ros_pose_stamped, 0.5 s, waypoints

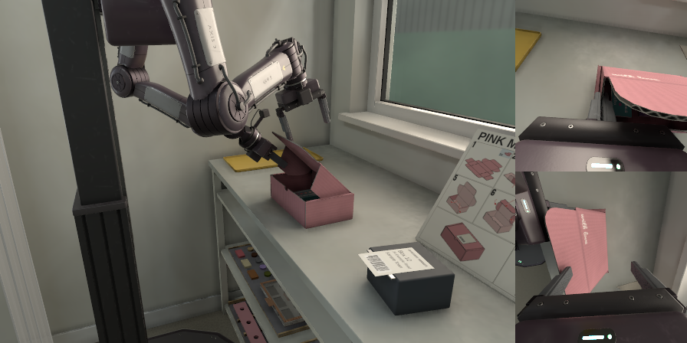R 439 -4 245, 31 0 -95, 95 3 31, 110. L 408 105 114, 75 1 -66, 4 -100 2, 2. Base. Camera -40 -933 477, 31 89 -32, 94 -34 -3
right_pose: {position: {x: 0.4389, y: -0.0043, z: 0.2454}, orientation: {x: 0.688, y: 0.708, z: 0.110, w: 0.114}}
right_gripper: {position: 0.1099}
left_pose: {position: {x: 0.4076, y: 0.1052, z: 0.1139}, orientation: {x: 0.912, y: 0.023, z: 0.410, w: 0.003}}
left_gripper: {position: 0.0021}
base: {forward: 0.0000, left: 0.0000, turn_left: 0.000}

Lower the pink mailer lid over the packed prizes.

right_pose: {position: {x: 0.4360, y: 0.0009, z: 0.2424}, orientation: {x: 0.689, y: 0.707, z: 0.112, w: 0.112}}
left_pose: {position: {x: 0.4075, y: 0.1060, z: 0.1130}, orientation: {x: 0.912, y: 0.023, z: 0.409, w: 0.004}}
left_gripper: {position: 0.0421}
base: {forward: 0.0001, left: 0.0001, turn_left: 0.000}
